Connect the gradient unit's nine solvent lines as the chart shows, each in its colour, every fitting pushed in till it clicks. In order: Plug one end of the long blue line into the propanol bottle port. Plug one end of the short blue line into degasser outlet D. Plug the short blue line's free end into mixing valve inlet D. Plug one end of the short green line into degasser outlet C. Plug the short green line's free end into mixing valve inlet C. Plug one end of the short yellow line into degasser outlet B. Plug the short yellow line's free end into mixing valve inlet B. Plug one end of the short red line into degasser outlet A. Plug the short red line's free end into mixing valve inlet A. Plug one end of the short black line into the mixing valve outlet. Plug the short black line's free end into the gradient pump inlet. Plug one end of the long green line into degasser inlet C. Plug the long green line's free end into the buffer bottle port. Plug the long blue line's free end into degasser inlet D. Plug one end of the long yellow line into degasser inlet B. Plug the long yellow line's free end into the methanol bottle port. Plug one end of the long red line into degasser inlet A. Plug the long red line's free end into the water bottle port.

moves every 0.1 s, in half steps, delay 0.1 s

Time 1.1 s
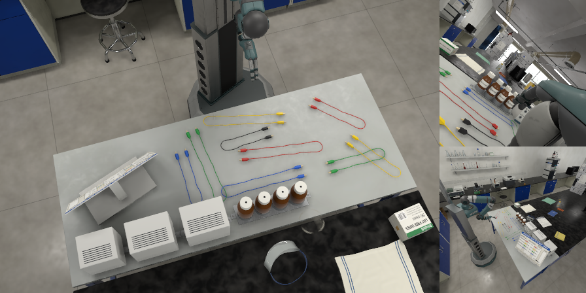C566 R524929534509588454508453412096t515488623i521606624m504606625e522833521

hold
Rm500498500
Ri498500500m500481499
Ri496500500m500456485
Ri495500500m501445462
Rm502460457
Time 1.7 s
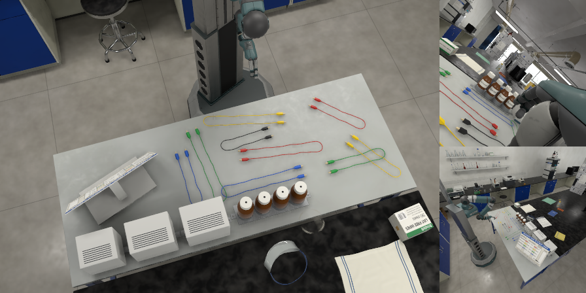C566 R524929534509588454508453412080t515488623i517606624m504560609e522833521

Ri498500500m502483470
hold
Rm500499494
Rt500501500i500499500m500500495
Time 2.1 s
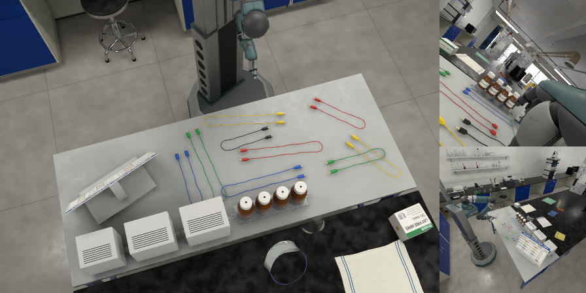C566 R524929534509588454508453412072t515488623i516605624m506543579e522833521

R497498487499500504500t500505501i500496501
R492496469499498510500t500506501i500494501
R486492446499498518500t500508501i500491501
R479490428500498523500t500507501
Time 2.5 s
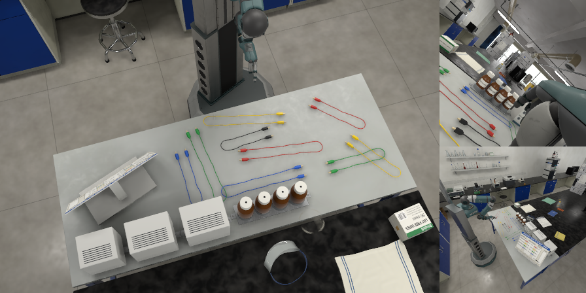C566 R523928528503589454512454412061t515494624i516598625m506544574e520827520

R471486413500498529500t500506500i500494500
R465482403501496532500t500505500i500495499
R460478399501494534500t500504500i500495497
R458478399500494535500t500504499i500494493
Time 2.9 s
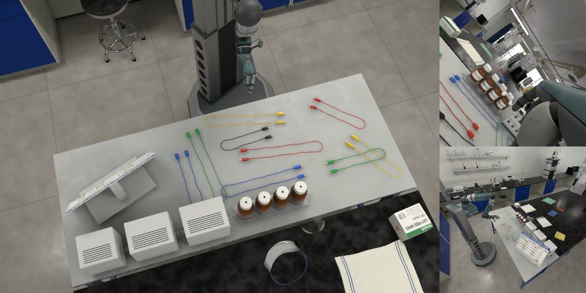C566 R516926511488588454523457413051t515501624i516590625m506544574e515814519

R458478399500492535500t500505496i500495492
R456476398503492534500t499505493i499496492
R454476400503492534500t499504493i499496492
R450476403503492534500t500504493i500495492
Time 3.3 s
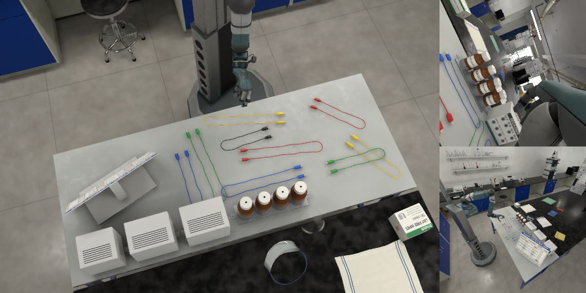C566 R505920487467582453539467414040t515508618i515582614m506544574e508798522

R450476405505492533500t500505491i501495494
R448472404504492528500t501505492i501495497
R446470406502498521500t501505493i501496499
R443470407501504511500t501504496i501495500
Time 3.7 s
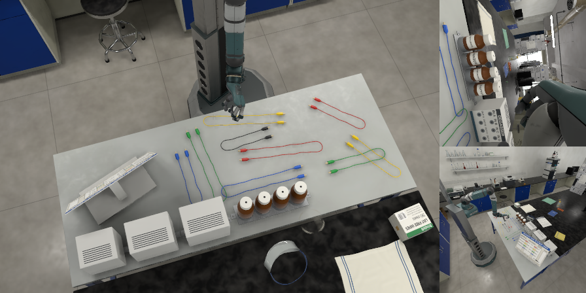C566 R494915467453575454549478415030t516515608i516576608m506544574e503791524

R440468410501508502500t501505498i501495500
R435464413500510500500t500505499i500495500
R432462431500512500500t500505500i500495500
R433460452500512500500i500495500
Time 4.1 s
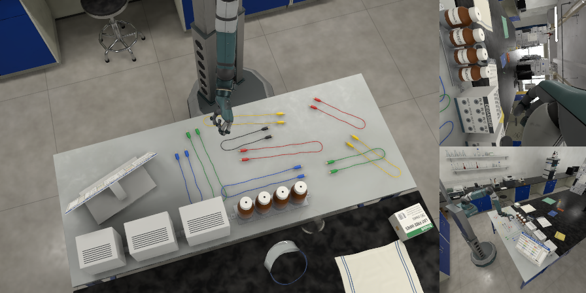C566 R482909451449574457544480413022t516520606i517570608m506544574e499789525

R449468475t501503500i501495500
R476484491500504500500i501495500
Rt501504500i501495500
Rt500504500i500495500
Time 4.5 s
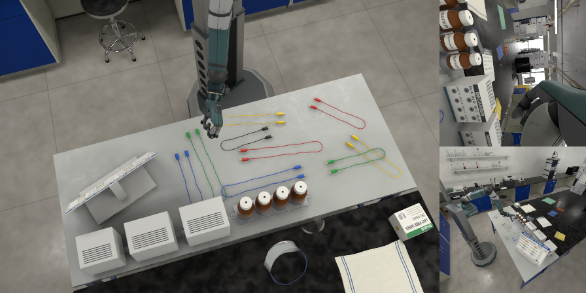C566 R474904447447575459540480411014t517524606i518563608m506544574e494787527

Rt500504500i500495500
Rt500504500i500495500
R500502500t501504500i501495500
R502508501t501504500i501495500e500510500
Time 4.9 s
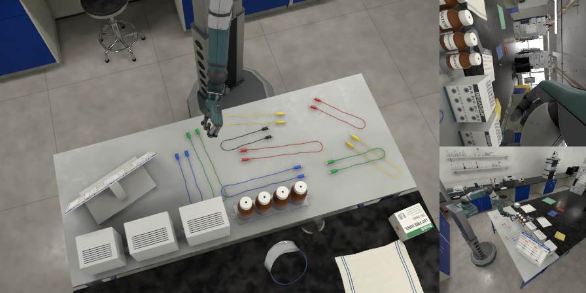C566 R474904447447575459540480411007t517529607i518558608m506543574e494787527

R502518501t500504500i500495500e500518500
R500526500t500504500i501495500e500528500
R500534500t500504500e500536500
R500544500t500504499i500498499e500544500
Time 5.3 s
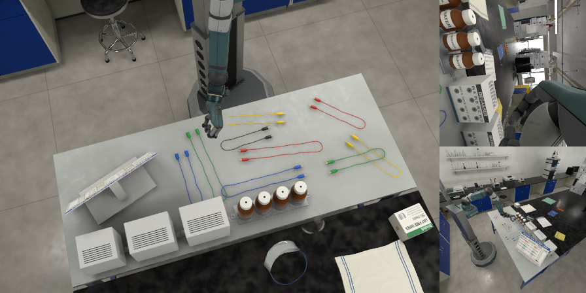C566 R474909447447575459540480411000t518534607i520552608m506543574e494792527

R500550500t500504499e499550498
R500554500t500504500e499554496
R500550500t500504500e499550498
R500548500t500504500e501548498
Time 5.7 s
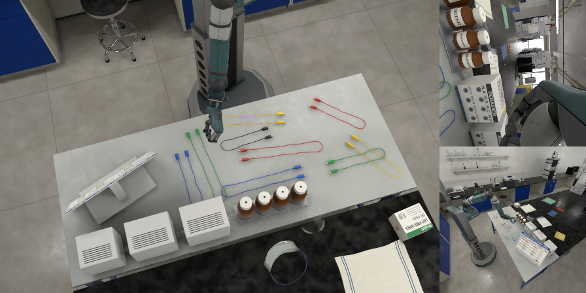C566 R474920447447575459540480411000t518539607i519551608m506543574e494803526

R500540500t500502500e500542500
R502542501t500502499i500497499m500500499e500542500
R500540500m500500497e500540500
R500540500e500540500
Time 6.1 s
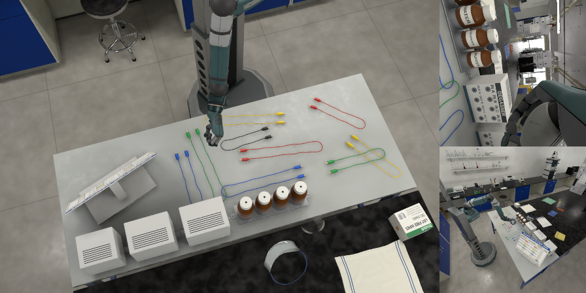C566 R474928447447575459540480411000t518540607i519551608m506544574e494810526

R500538500m500500497e499538502
R500542500m500500497e500542500
R500542500m500500497e500542500
R500544500e500544500
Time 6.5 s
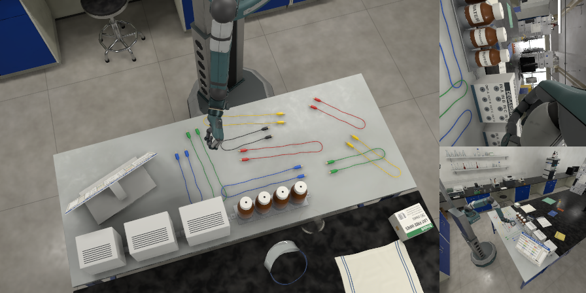C566 R474938447447575459540480411000t518539607i519551608m507544569e494820526

R500544500e500544500
R500542500e500542500
R500538500e500540500
R500540500e500540500
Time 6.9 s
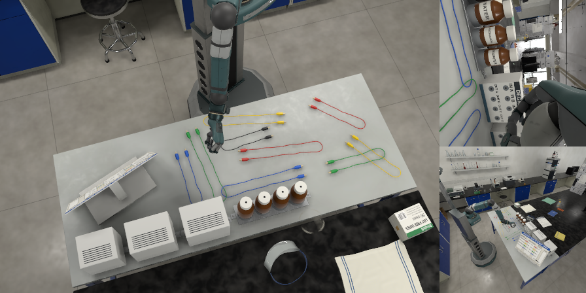C566 R474947446447575459540480411000t518539607i519551608m507544568e494829526

R500538500i500499499e500540500
R500538500e500540500
R502538501e500540500
R501542502t500501499e500542500
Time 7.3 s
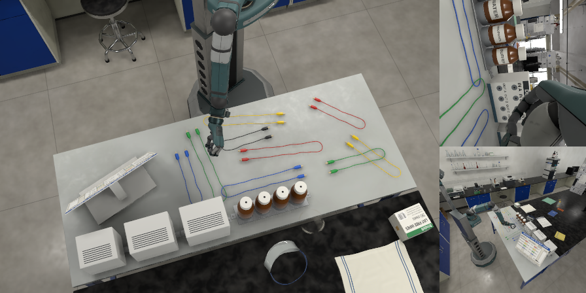C566 R474955446447574459540480411000t518540607i519551608m507544568e494838526

R500544500e500544500
R500544500e500544500
R500542500e500544500
R500538500e499540502
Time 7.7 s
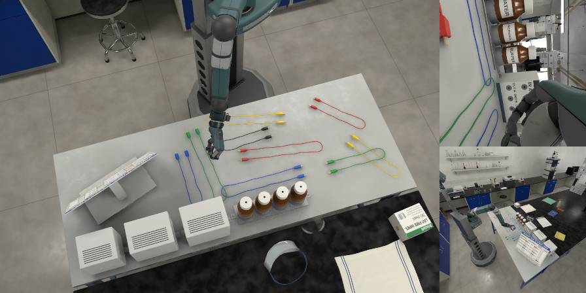C566 R474964447447575459540480411000t517539606i519551608m507544568e494847526

R500530500e501534504
R500520500e501524502
R500510500
hold
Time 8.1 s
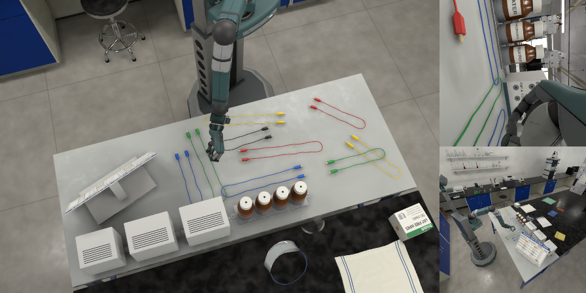C566 R474968447447574459540480411000t517539606i519551608m507544568e494851527

hold
hold
hold
B503500497
B512500488
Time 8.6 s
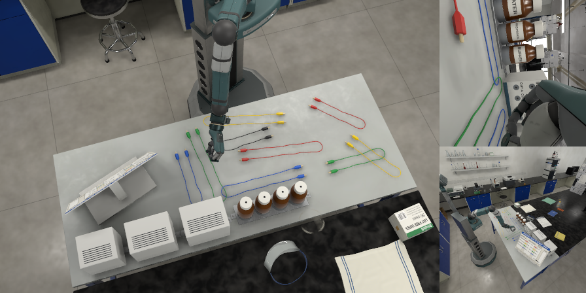C566 R474968446447575459540480411000t517539606i519551608m507544568e494852527

B524499475
R501504498 B537499463
B547498454
B555497445
